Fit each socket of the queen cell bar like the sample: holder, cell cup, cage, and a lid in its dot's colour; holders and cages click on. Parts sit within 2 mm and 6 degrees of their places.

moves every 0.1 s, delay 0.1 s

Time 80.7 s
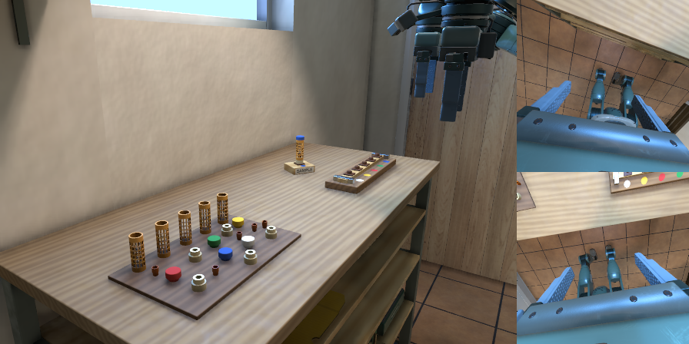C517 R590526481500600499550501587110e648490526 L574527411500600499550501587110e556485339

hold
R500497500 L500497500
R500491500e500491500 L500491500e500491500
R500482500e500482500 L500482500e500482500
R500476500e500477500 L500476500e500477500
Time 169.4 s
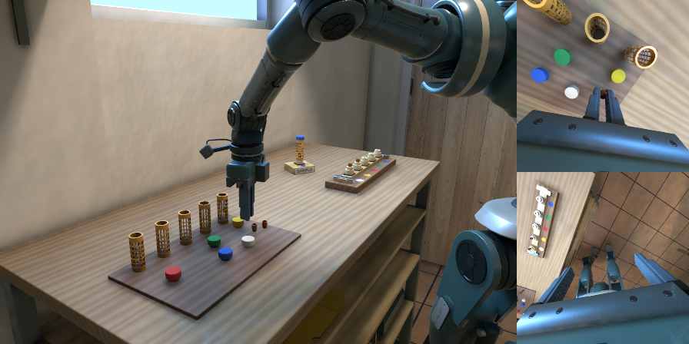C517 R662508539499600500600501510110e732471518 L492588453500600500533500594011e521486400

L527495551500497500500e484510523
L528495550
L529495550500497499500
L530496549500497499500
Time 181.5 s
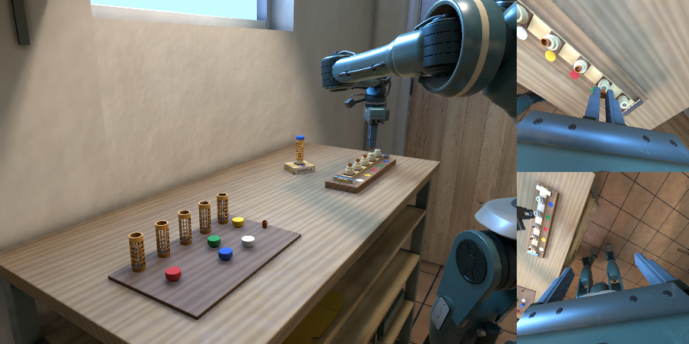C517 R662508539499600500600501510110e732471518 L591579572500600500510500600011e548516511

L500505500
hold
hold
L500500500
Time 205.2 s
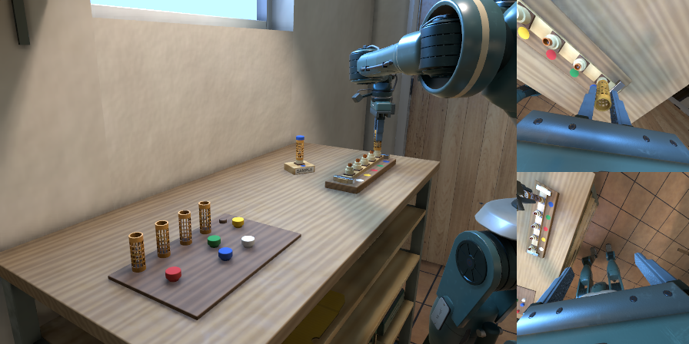C517 R662508539499600500600501510110e732472518 L600576586500600500510500600024e567512519

hold
hold
L500503500
L501501499
hold
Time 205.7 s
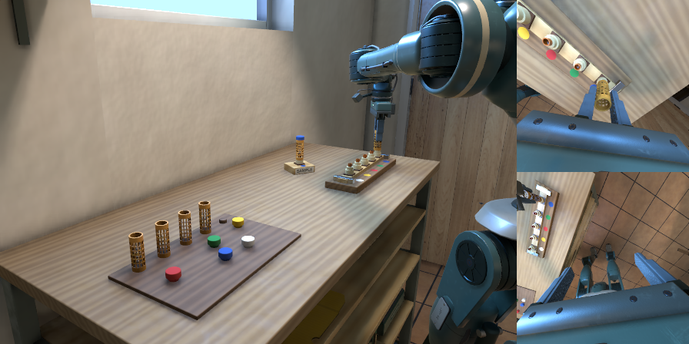C517 R662508539499600500600501510110e732472518 L600576586500600500510500600024e567512519

L502501498
L501502498
L500503500
hold
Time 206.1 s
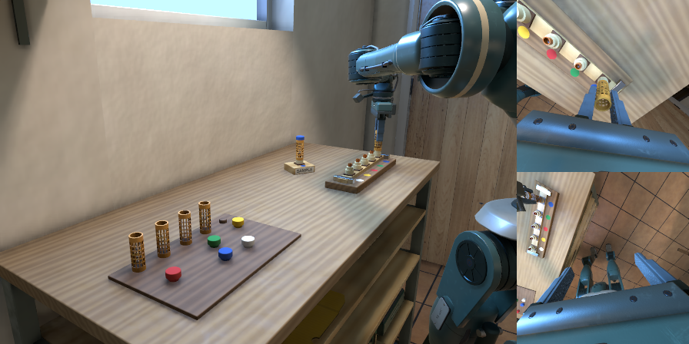C517 R662508539499600500600501510110e732472518 L600576585500600500510500600024e566512519

hold
hold
L500501500
L500503501500500500510
L500503501500500500506
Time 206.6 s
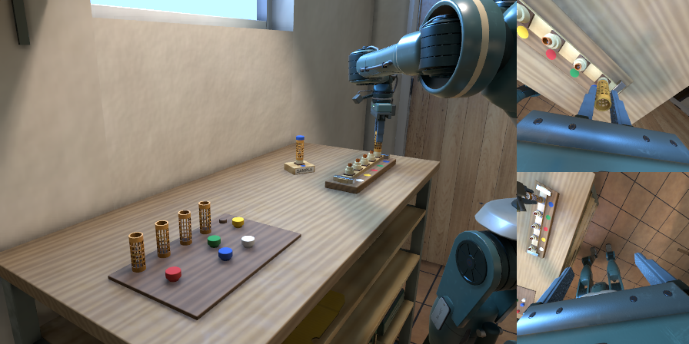C517 R662508539499600500600501510110e732472518 L600577585500600500510500600024e566512519

hold
hold
L499498500
L499487500
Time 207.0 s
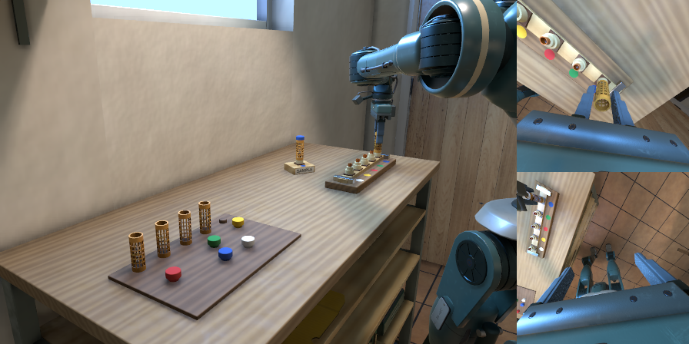C517 R662508539499600500600501510110e732472518 L600578586500600500510500600030e567513519

L500476500
L501474500
L500480499
L500489500
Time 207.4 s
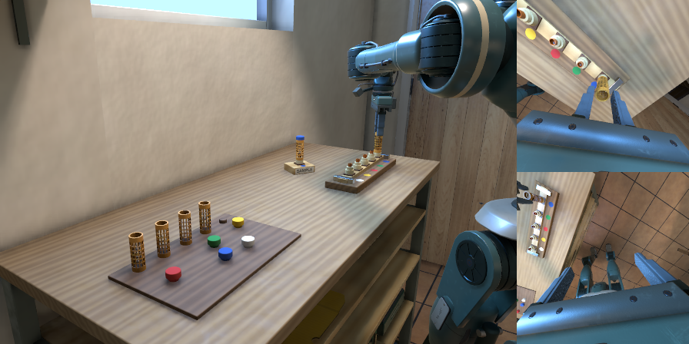C517 R662508539499600500600501510110e732472518 L600570586500600500510500600030e565509519

hold
L500500500
L500500500500500500484
hold
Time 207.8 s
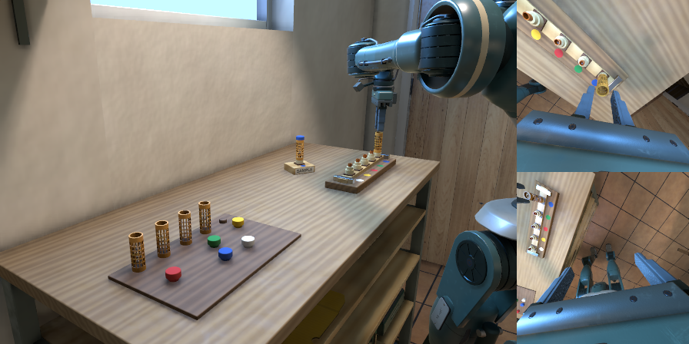C517 R662508539499600500600501510110e732472518 L600567586500600500510500600030e565507519

hold
hold
hold
L500505500
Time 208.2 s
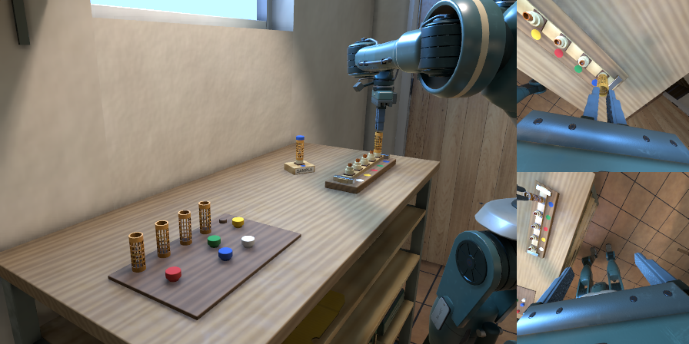C517 R662508539499600500600501510110e732472518 L600567586500600500510500600014e565507519

L500510500
L500516500
L500517500
L500516500
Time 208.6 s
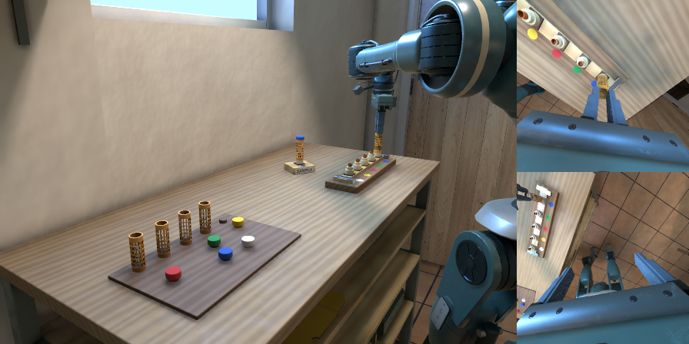C517 R662508539499600500600501510110e732472518 L600570586500600500510500600015e566509519

hold
hold
L500507500
L499498500
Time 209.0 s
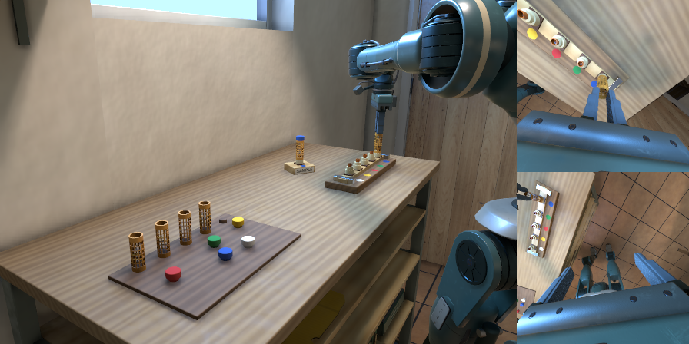C517 R662508539499600500600501510110e732472518 L600570586500600500510500600015e566509519

L498490498
L494484494501500500504
L484485482
L472491471500500500506
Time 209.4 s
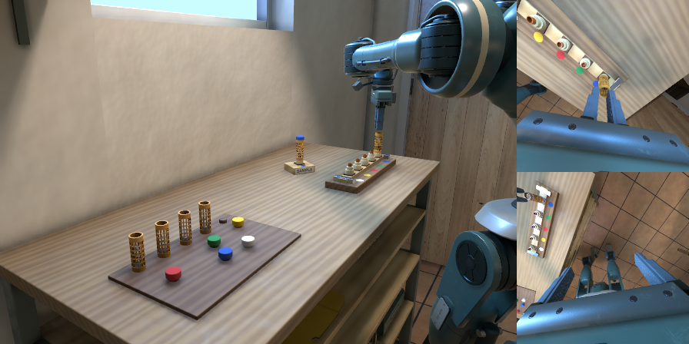C517 R662508539499600500600501510110e732472518 L599566585499600500510500600015e563507518

L464498463
L461501460500500499503
L460503458
L460503458499500500503
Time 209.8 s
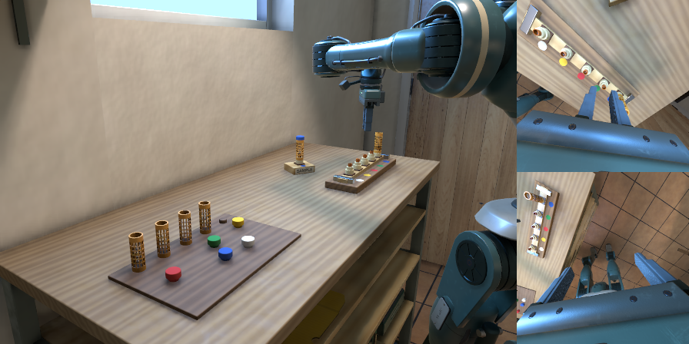C517 R662508539499600500600501510110e732472518 L585564571500600501510499600024e542507509

L461503458
L460503458499500500503
L460504458
L460504458499500500503
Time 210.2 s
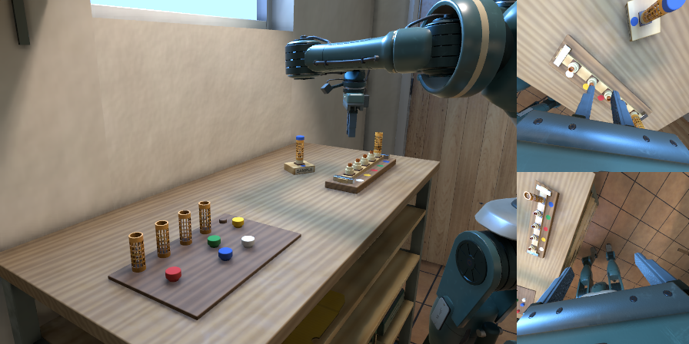C517 R662508539499600500600501510110e732472518 L566566552500600501510499600030e523507493

L460503459
L460503459500500500504
L461504459
L461503459
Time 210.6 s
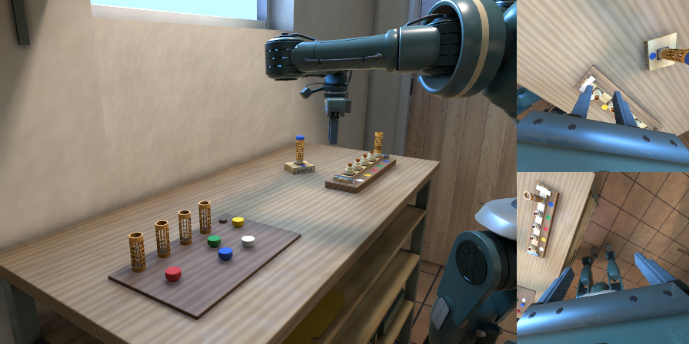C517 R662508539499600500600501510110e732472518 L549567534500600501510499600037e511506472

L461503459499500501500
L460503459
L460503459
L460503459
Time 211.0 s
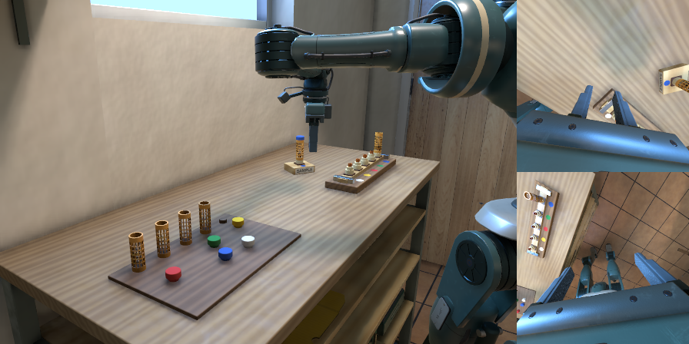C517 R662508539499600500600501510110e732472518 L533568517500600500510500600037e506503450

L461503459
L461503459e506491453
L461503459e509494456
L460503460
